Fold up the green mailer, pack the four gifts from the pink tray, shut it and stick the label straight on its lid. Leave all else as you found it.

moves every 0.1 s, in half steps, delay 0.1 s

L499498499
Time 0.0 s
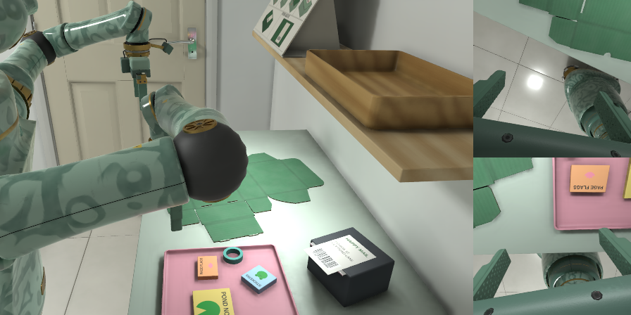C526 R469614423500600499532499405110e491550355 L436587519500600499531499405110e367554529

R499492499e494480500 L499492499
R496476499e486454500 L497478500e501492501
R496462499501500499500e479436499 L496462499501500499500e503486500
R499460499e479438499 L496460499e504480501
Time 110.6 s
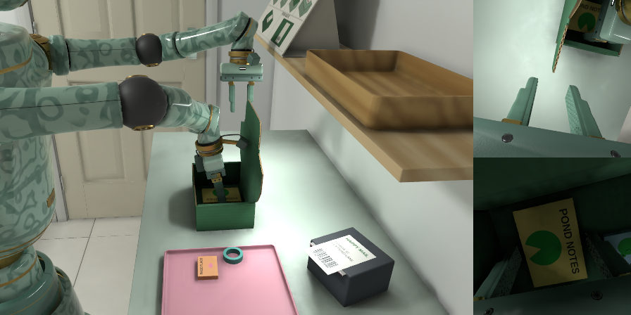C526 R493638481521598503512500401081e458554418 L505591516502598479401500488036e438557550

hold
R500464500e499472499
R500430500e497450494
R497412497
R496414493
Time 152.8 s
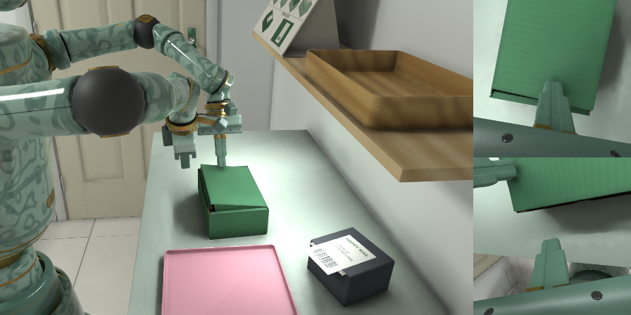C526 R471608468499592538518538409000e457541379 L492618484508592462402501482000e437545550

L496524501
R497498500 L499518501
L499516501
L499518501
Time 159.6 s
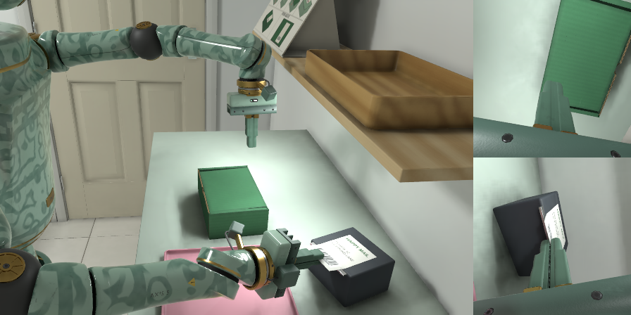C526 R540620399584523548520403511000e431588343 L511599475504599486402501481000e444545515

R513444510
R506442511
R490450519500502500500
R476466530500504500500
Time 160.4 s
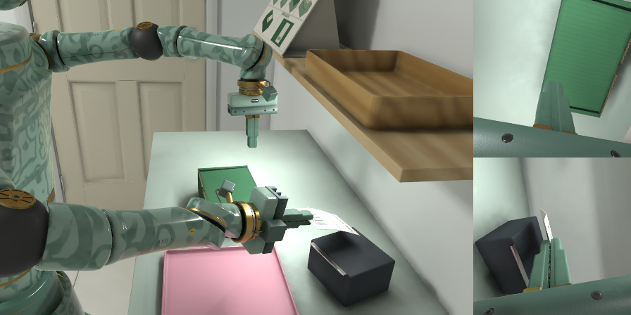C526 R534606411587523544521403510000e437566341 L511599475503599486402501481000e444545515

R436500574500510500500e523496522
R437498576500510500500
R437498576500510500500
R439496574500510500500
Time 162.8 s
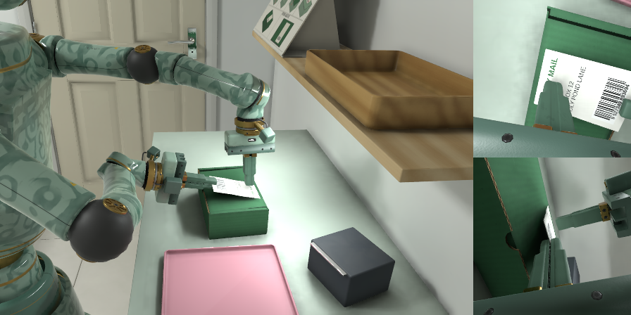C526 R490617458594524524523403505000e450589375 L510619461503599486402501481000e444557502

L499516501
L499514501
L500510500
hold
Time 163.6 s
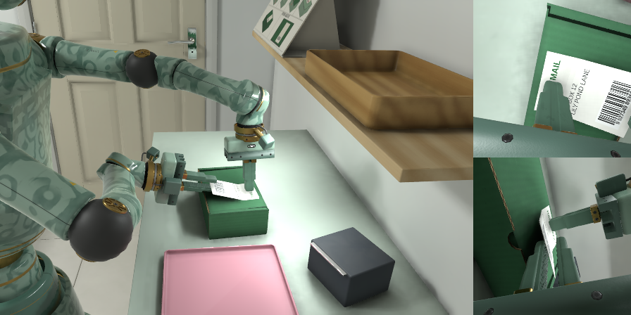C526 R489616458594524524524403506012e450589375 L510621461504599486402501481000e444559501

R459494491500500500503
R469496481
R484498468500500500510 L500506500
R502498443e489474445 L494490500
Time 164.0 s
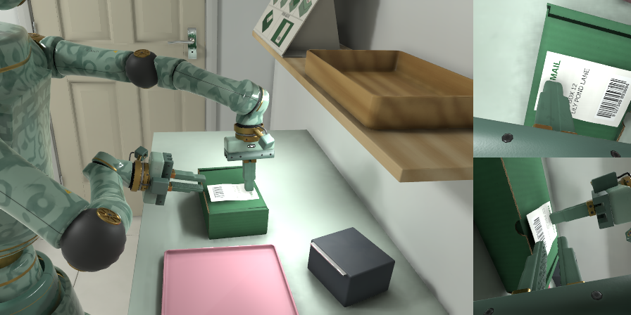C526 R483615454594524524524403506025e448592372 L510621461504599486402501481000e444559501

R514496422500500500510e485454424 L486476497
R526494411e476444415 L465476493
R533494406500500497509e468440416 L446492489
R541496409 L457508492
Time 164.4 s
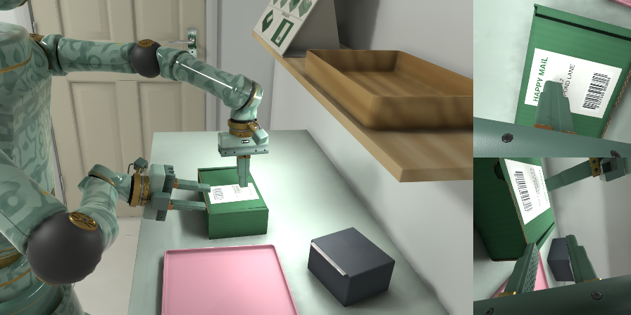C526 R487615437594524525523403505044e445584357 L504618460504599487402501481000e445555509

R547500412500500500506 L480518497
R543500422 L494520500
R533498437 L499518501
R518498464 L499510501
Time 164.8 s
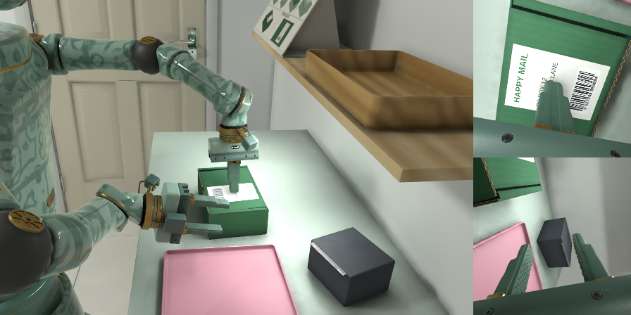C526 R497614419594524525523403505050e436573341 L500622459504599487402501481000e445554514

R505500489 L497506500
L493490499
L483474497
L462474493
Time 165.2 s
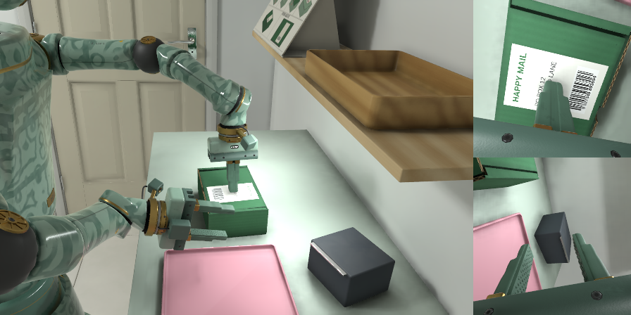C526 R498615416594524525523403506050e433571338 L500620459503599487402501481000e445553514

L446492489
L462510493
L483522497
L496524499
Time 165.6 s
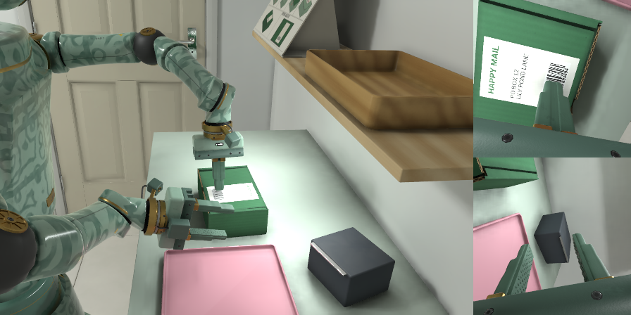C526 R498614416594524525523403506050e433571338 L491620457504599487402501481000e445549520

L500520500
hold
L500510500
hold
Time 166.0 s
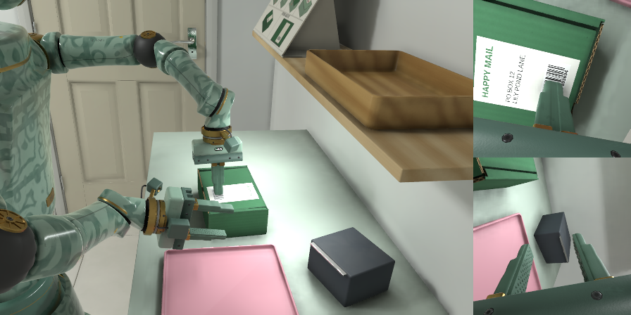C526 R498614416594524525523403506050e433571338 L491622457504599487402501481000e445551519

hold
hold
hold
R503500500
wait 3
L499490501
L499470504500502500513
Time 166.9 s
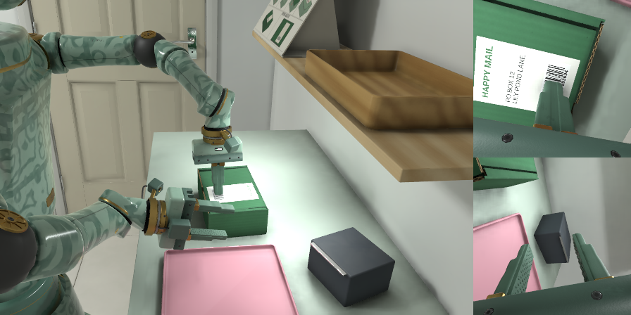C526 R498614416594524525523403506050e433571339 L491622457503599487402501481000e445551519

R500498500 L496452516
L491444533500500500536
L489442554
L488444564500500500514
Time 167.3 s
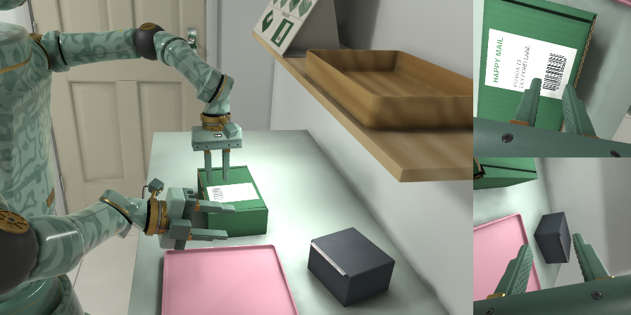C526 R499614416594524525523403505050e433571338 L490613461504599487402501481036e444545524

L488452558
L489462545
L495478526e489482523
Le497492503
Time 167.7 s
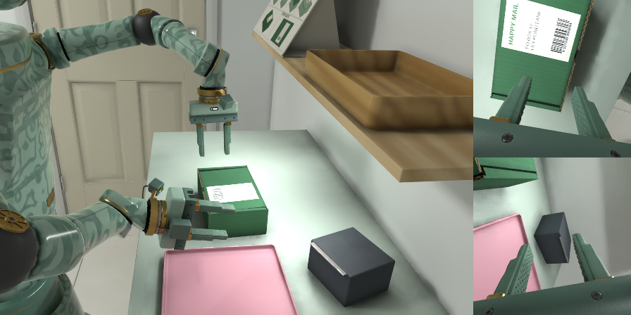C526 R499614416594524525523403506050e433571339 L488603473504599487402501481050e441539537

Re506494503
hold
hold
hold
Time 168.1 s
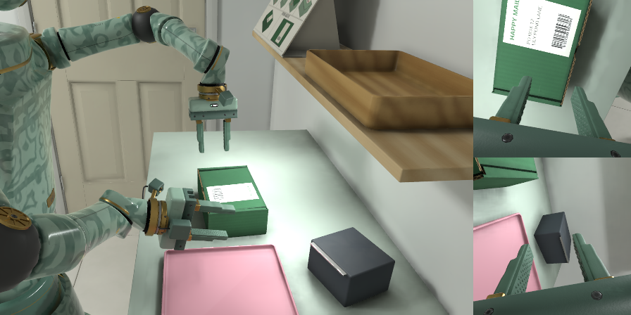C526 R499615416594524525523403505050e434570339 L488602474504599487402501481050e440538537

hold
hold
hold
hold
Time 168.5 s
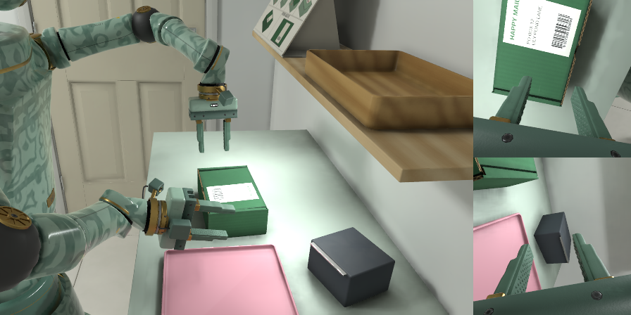C526 R499615416594524525523403505050e434570339 L488602474504599487402501481050e440538537

hold
hold
hold
hold
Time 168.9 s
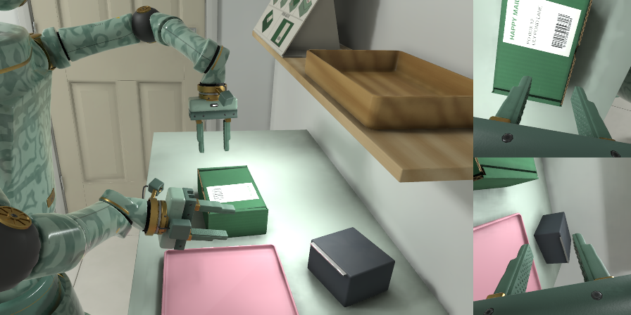C526 R499615416594524525523403506050e434570339 L488602474504599487402501481050e440538537

done
